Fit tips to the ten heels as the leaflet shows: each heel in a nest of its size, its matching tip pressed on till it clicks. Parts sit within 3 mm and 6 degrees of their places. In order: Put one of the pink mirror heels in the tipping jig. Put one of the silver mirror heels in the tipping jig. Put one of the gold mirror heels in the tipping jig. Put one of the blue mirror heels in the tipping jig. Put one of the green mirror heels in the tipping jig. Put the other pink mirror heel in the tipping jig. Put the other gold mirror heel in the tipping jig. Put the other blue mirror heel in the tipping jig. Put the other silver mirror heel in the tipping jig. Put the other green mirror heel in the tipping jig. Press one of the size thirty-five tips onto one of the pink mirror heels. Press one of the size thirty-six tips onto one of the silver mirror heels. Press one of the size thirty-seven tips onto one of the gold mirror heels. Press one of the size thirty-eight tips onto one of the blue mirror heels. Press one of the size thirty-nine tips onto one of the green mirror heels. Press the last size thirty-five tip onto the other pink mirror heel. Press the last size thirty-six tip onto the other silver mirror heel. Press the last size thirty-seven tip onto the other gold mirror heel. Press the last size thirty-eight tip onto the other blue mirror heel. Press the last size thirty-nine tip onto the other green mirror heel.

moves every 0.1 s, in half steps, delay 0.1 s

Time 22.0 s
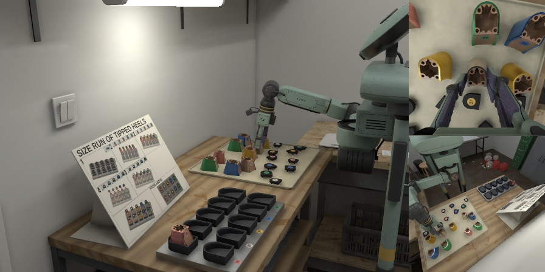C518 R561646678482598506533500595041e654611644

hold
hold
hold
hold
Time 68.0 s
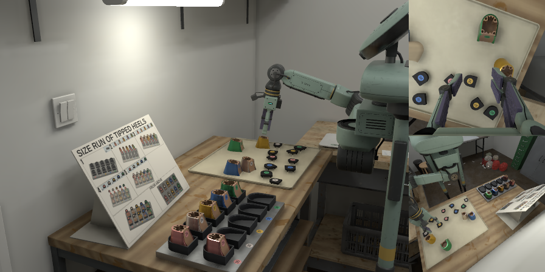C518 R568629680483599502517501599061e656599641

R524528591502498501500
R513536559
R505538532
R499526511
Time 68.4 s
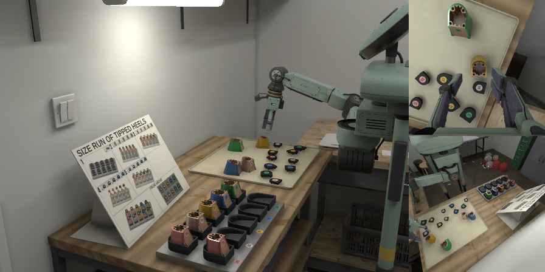C518 R573635697482598502515501599061e653603644

hold
hold
hold
hold
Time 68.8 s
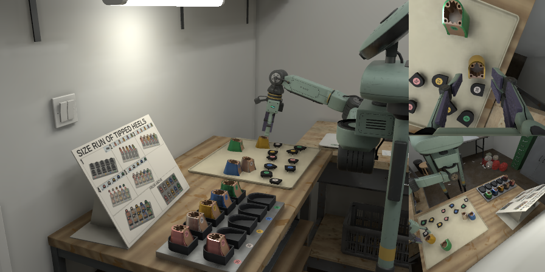C518 R573637698482598503515500599061e653604644

R498514499
R496528499
R494536502
R494534502500500500489
R494526500
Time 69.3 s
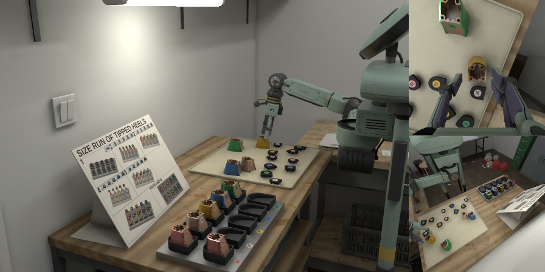C518 R572642698482598503515500599061e653606644

R496518499
R498510501
hold
hold
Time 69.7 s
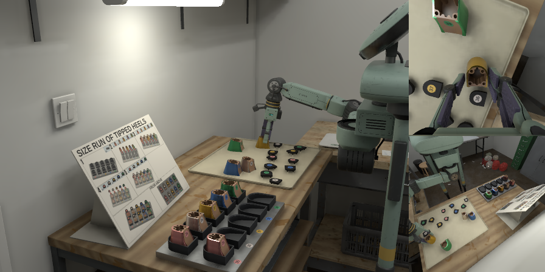C518 R572646698482598503515500599050e653609644

R500498500500500500482
hold
hold
hold
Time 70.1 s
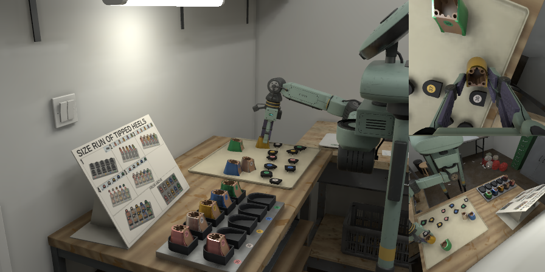C518 R572646698482598503515500599043e653608644

hold
hold
hold
hold
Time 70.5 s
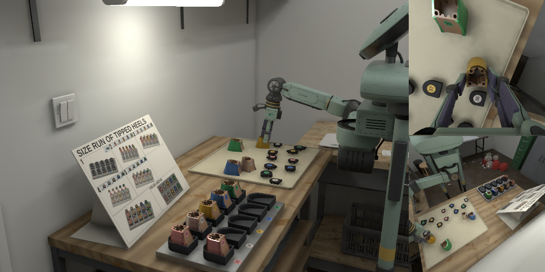C518 R572646698482598503515500599043e653608644

R500476500
R499448498
R497412490
R496396478500502500500
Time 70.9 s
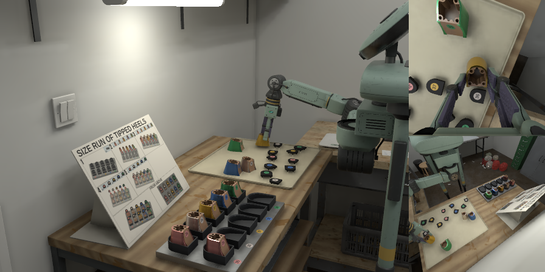C518 R572641698482598503515500599043e652606644

R487408439499504498500
R478438402499504496500
R471470377499506496500
R467488366499506496500
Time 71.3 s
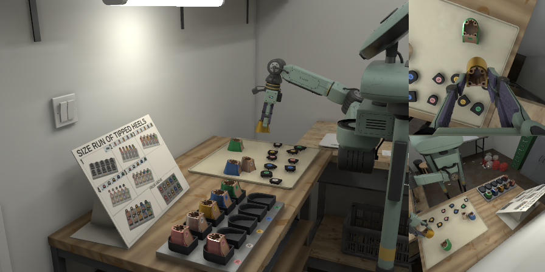C518 R569624686483599503517499598043e652596642

R467500364497506497500
R467502364497506497500
R466502362497508497500
R469500363497508497500
